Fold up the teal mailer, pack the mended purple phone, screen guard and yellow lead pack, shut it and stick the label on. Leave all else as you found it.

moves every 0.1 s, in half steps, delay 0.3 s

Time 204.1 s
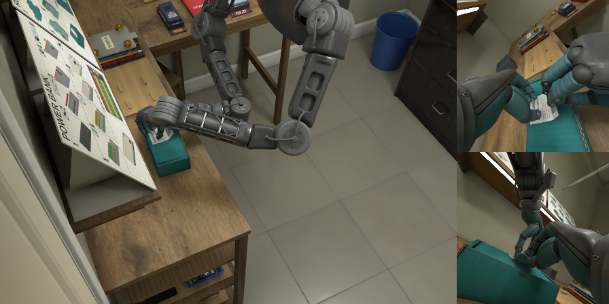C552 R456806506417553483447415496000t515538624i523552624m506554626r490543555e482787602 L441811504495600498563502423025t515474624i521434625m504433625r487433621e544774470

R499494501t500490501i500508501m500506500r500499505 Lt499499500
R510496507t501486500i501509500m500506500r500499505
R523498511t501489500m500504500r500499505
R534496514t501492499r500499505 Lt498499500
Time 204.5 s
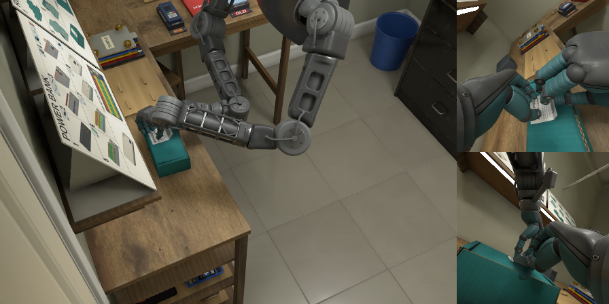C552 R455805506417553483447415496015t515532624i523560625m506563626r490542557e481787602 L441811504495600498564501423025t516473625i521433625m504433625r487433621e544774470

R544494515t499498499i500502500e520512508
R543492516t499506500e527518512
R537488522501500499500t500504501i500504501m500503500e517518519 L504512501t497500500
R516482549507490490500t500503501e491524561 L504498501
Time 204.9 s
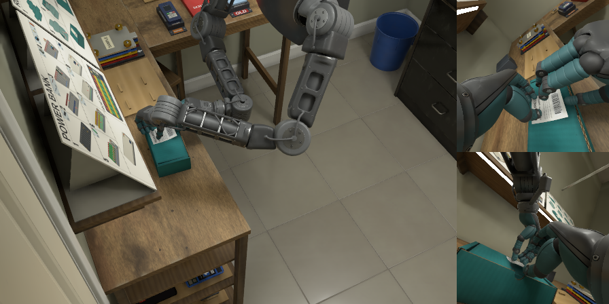C552 R458804508417553483447415497037t516517624i524568625m506569626r490541564e482788604 L441811504495600498564501423025t516473625i521433625m504433625r487433621e544774470

R492476578512480481500t500497500i500506500m500506500e470526609 L509484503500502500500i500501500
R476470594514476477500e456514624 L520482511i500501500
R471466588512476476500t500496500i500505500m500505500e448496617 L531494514t501501500
R462466571514478474500t500495500i500505500m500505500e450484601 L526508508
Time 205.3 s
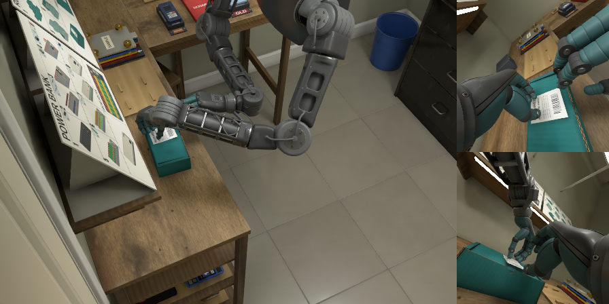C552 R465801513419556482444417493036t515520624i524572626m506572626r490541566e484792610 L441811504496600498564501423024t514472624i521433625m504433625r487433621e544774469

R449464559514480471500t500495500i500505500m500505500e451474586 L510514501
R432462548514484471500t500493500i500507500m500507500e450468572 L499516501t501500500
R423460542514484471500t500495500i500504500m500504500e452462559 L497514500
R422462538515484470500t500492500i500507500m500507500e453456552 L501496501
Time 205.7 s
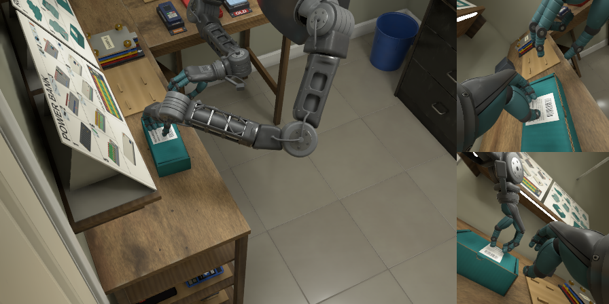C552 R459796532435572475433431474047t515516624i524578626m506578626r490541566e474793636 L447810506495600498563502422024t514473624i521434625m504433625r487433621e548774468

R428466534514486471500 L509482503
R457478522508492483500 L524482509
R486492506 L537494513
L533510509
